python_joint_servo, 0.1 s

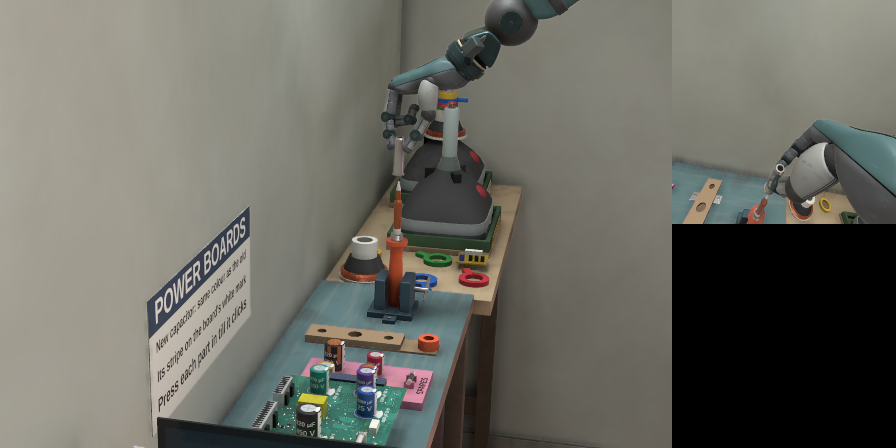R joints 19 6 122 7 30, 566 -138 269, 28 23 -93, 74 -67 6, 3, tips 15 33 124, 16 59 125, 7 44 66. Torso joints 533. Camera 935 1420 657, -17 -94 -31, -99 17 2
arm.servo_j([0.323, 0.103, 2.132, 0.121, 0.528])
arm.gripper.move(0.003)
arm.move_thumb(0.015, 0.033, 0.124)
arm.move_index(0.016, 0.059, 0.125)
arm.move_middle(0.007, 0.044, 0.066)
torso.move(0.533)

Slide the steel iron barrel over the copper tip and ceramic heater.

arm.servo_j([0.331, 0.111, 2.139, 0.109, 0.524])
arm.gripper.move(0.000)
arm.move_thumb(0.015, 0.038, 0.122)
arm.move_index(0.017, 0.053, 0.124)
arm.move_middle(0.007, 0.044, 0.065)
